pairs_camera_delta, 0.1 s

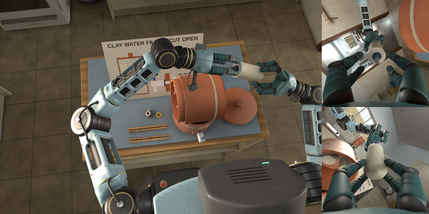R 323 -110 809, -93 -32 -17, 35 -74 -58, 36, tips 19 -26 130, 19 26 131, -19 25 130, -19 -24 131. L 209 -125 757, 91 11 40, -39 -14 91, 52, tips 19 34 131, 19 -34 131, -19 -34 131, -19 34 131. Base. Camera 1941, 0 -32 -95

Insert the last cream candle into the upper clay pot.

R: position x=+0 y=+0 z=+0 rotation rx=+0.0 ry=-0.1 rz=+0.1 grip=-15 thumb thumb_x=+0 thumb_y=+17 thumb_z=-5 index index_x=+1 index_y=-27 index_z=-10 middle middle_x=+1 middle_y=-25 middle_z=-9 ring ring_x=+1 ring_y=+25 ring_z=-10 | L: position x=-6 y=-1 z=-2 rotation rx=+0.0 ry=-0.1 rz=+0.0 grip=+1 thumb thumb_x=+0 thumb_y=+0 thumb_z=+0 index index_x=+0 index_y=-1 index_z=+0 middle middle_x=+0 middle_y=+0 middle_z=+0 ring ring_x=+0 ring_y=+0 ring_z=+0 | base forward=+0 left=+0 turn_left=+0.0
